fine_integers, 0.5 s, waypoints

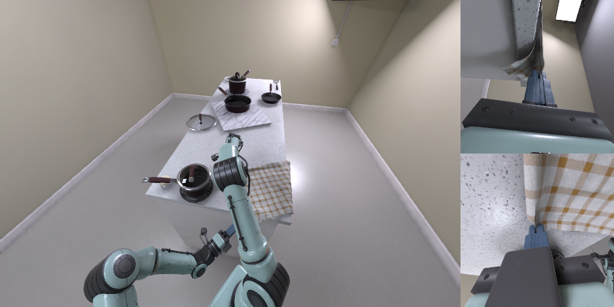R 390 -452 938, 5 20 -98, -96 27 0, 3. L 170 -292 909, -11 -99 9, -5 9 99, 2. Camera 10 -61 1623, 48 -54 -69, -75 -67 0
39003,-45221,93838,-17945,23623,1952,277,17043,-29205,90939,14784,-1284,-387,189

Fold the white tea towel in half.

38336,-44476,96838,-17960,23630,1959,522,16909,-29057,91139,14828,-1284,-488,20
